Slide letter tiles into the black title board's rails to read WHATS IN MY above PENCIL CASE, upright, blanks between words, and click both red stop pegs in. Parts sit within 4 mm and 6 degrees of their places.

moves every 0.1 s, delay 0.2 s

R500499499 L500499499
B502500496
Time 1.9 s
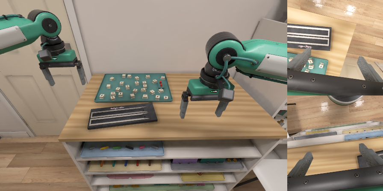C537 R550583331500600499400500493110e638539303 L427575367500600500400500493110e371533295 E496538

B509499486
B518497472
B526495457
B533493445
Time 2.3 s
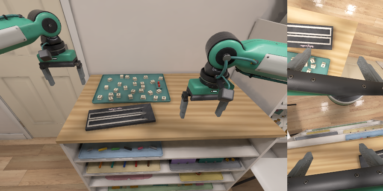C537 R550582332501600499400500493110e638539305 L427574368500600500400500493110e371533296 E496538

B539492436
B544490429
B546489424
B546490423
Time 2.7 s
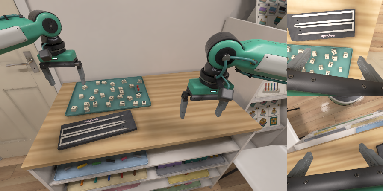C537 R550583331500600499400500493110e635539305 L427575368500600500400500493110e369533289 E496538

B545490425
B543491429
B538492438
B532494447
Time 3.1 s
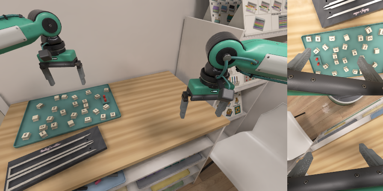C537 R550583331500600499400500493110e638539303 L427575367500600499400500493110e371532294 E496538

B524495460
B515497474
hold
hold
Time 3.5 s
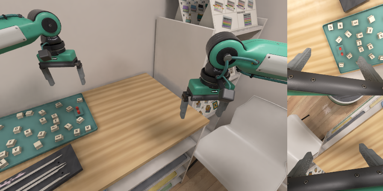C537 R550583331500600499400500493110e637539302 L427575367500600499400500493110e370532293 E496538

hold
hold
hold
hold
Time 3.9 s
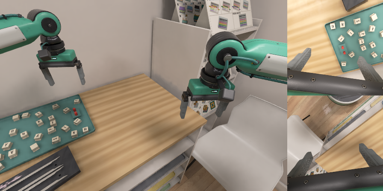C537 R550582331500600499400500493110e638539304 L427574367500600500400500493110e371533295 E496538

hold
hold
hold
hold
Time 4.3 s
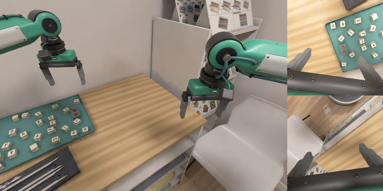C537 R550583331500600499400500493110e637539303 L427575367500600500400500493110e371533295 E496538

hold
E509500
E533500
E565500
E591500
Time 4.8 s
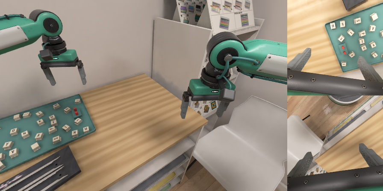C537 R556583328500600499400500500110e642539294 L436575372500600500400500499110e375533303 E500538

E598500
E583500
E552500
hold
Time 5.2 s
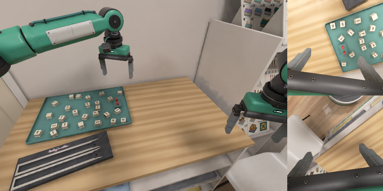C537 R587583304500600499406500533110e656539244 L488575386500600500406500533110e408533342 E520538

hold
hold
hold
hold
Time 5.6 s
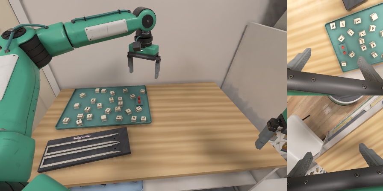C537 R593583297500600499409500542110e657539230 L502575387500600500409500541110e418533350 E525538

hold
L495505506500497500460
L490512515501494500460
L483522528500489500460
L477530539500485500460
L474534543500483500470
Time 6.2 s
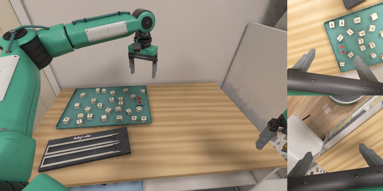C537 R593583297500600499409500542110e657539230 L500578391500600500407500536069e417535351 E525538

L474535544501483500500e502515504
L475534543501483500500e505514504
L474534544501483500500e510515506
L474535544501483500500
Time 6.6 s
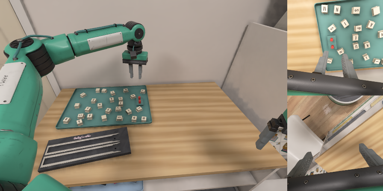C537 R593583297500600499409500542110e657539230 L490593409500600499401500513031e417542352 E525538

L475535544501483500500
L475534544501482500500
L476532542501483500500
L481525533501487500500
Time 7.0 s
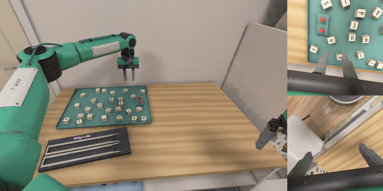C537 R593583297500600499409500542110e657539230 L479607428500600499401500488031e423550355 E525538

L487517521501492500500
L494507510501496500500
hold
hold
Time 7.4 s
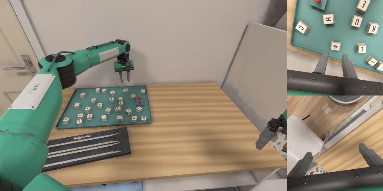C537 R593583296500600499409500542110e657539230 L471617440500600499404500472031e431555357 E525538

L500498498501500500500
hold
hold
L500499499
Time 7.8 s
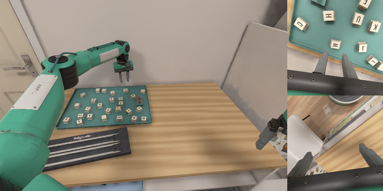C537 R593583297500600499409500542110e657539230 L471617441500600500404500471031e431555357 E525538

hold
L500503498
L500509497
L500516496
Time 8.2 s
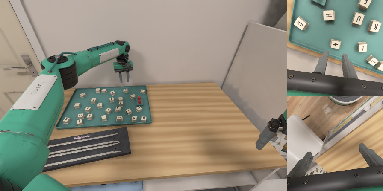C537 R593583297500600499409500542110e657539230 L471618441500600500404500471031e431556357 E525538

Re500502502 L501521496e505508501
L501523496
L501523497
L500521498
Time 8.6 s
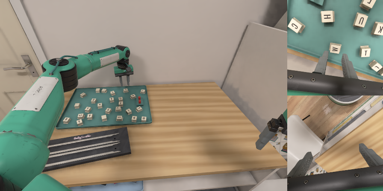C537 R593583297500600499409500542110e657539230 L472626440500600500404500471031e431559357 E525538

L500516498
L500508499
hold
L499499499
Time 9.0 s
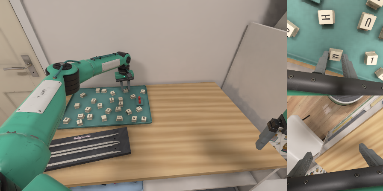C537 R593583296500600499409500542110e657539230 L472634440500600500404500471031e431562357 E525538

hold
hold
L500499498
L500499498500500500468
hold
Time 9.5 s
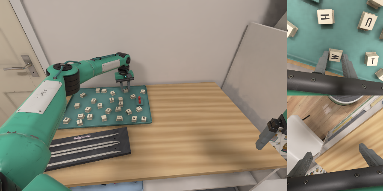C537 R593583297500600499409500542110e657539230 L472634440500600500404500471031e431562357 E525538

hold
hold
L500496499
L500487499
L500476498500501500500
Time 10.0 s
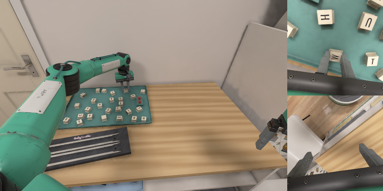C537 R593583297500600499409500542110e657539230 L472634440500600500404500471025e431562357 E525538

L500471492500508500500
L500472486500518500500
L500478476500533500500e478485495
L502483469500545500500
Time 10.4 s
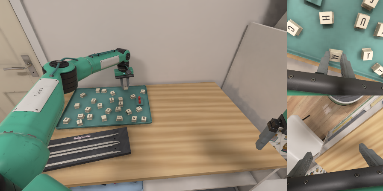C537 R593583296500600499409500542110e657539230 L472625438500600500402500479025e426558356 E525538

L502491464500550500500
L502496464499551500500
L502499464499551500500e477498491
L502499463499552500500e480497492
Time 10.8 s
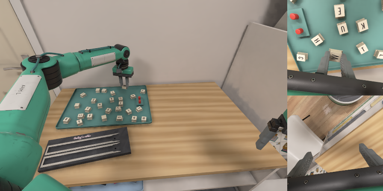C537 R593583297500600499409500542110e657539230 L472619426500600501409500541025e414554352 E525538

L502499463500552500500e481499492
L502500464500552500500e482503492
L502499464500551500500e485501493
L502499464500551501500e486501493
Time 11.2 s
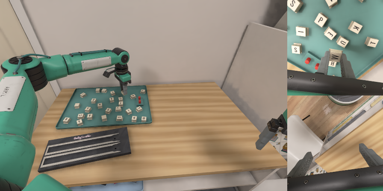C537 R593583297500600499409500542110e657539230 L473619411500600501461500592025e404553348 E525538

L502499463500552501500e487501493
L502499464499552500500e488499493
L501500464499552500500
L502498464500551500500
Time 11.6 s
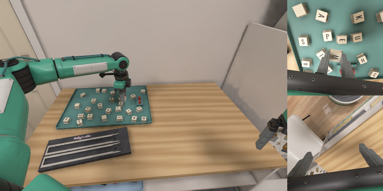C537 R593583297500600499409500542110e657539230 L475619396500600501534499594025e397553344 E525538

L502499464500551500500
L502499464499551500500e493499495
L502499464499552500500
L502499464500552500500
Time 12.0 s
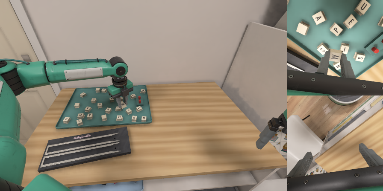C537 R593582297500600499409500542110e657539230 L476619382500600501589500547025e392553341 E525538

L502500464500552500500
L502500464500552500500e494500496
L502500464500551500500e497497497
L502500464500551500500
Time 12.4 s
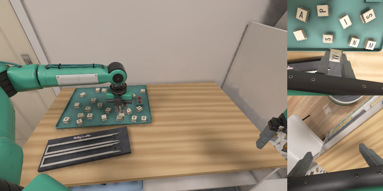C537 R593582297500600499409500542110e657539230 L477619367500600500596500473025e388554338 E525538

L502502464500551500500
L502503465500549501500
L501503472500540501500
L501502481499527500500
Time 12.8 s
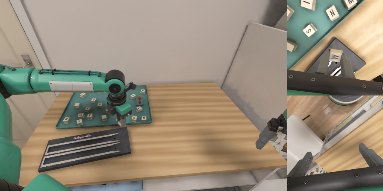C537 R593583297500600499409500542110e657539231 L477620353500600501553500416025e387555337 E525538

L500501491499513500500
hold
L500500499
hold
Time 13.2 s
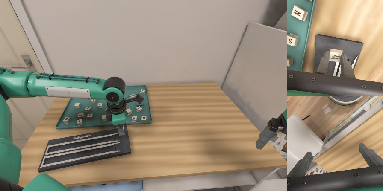C537 R593583297500600499409500542110e657539231 L478621346500600500522500403025e387555337 E525538

hold
hold
L500498499
hold
hold
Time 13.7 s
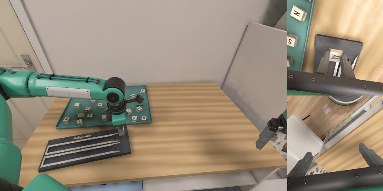C537 R593583297500600499409500542110e657539231 L478621346500600500523500403025e387555337 E525538

hold
L501510500e504500503
L502521501
L500522501
L497515499
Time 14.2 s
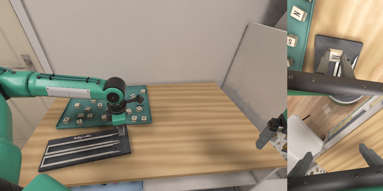C537 R593583297500600499409500542110e657539231 L478624346499600500523500403025e388556338 E525538

L492508497
L487504496
L482501495
L479499495
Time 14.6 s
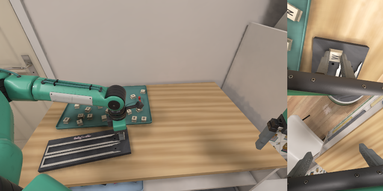C537 R593583297500600499409500542110e657539230 L476630346500600500523500403025e385558336 E525538

L483499495e488491488
L489499497e496483495
L494499498e500479499
L497499496500501500500e504470501
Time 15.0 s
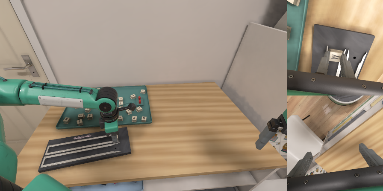C537 R593583297500600499409500542110e657539231 L469631344500600500523500403025e380555331 E525538

L497499496500502500500e510457503
L492498497500500501500e512451501
L491497498e509465499
L495497499e503485499
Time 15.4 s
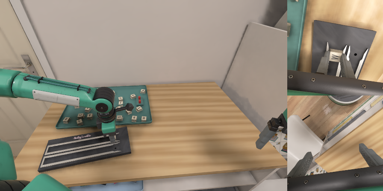C537 R593583297500600499409500542110e657539230 L468630344500600500521500402025e382539331 E525538

L498498499e502496501
Le501498501
hold
hold
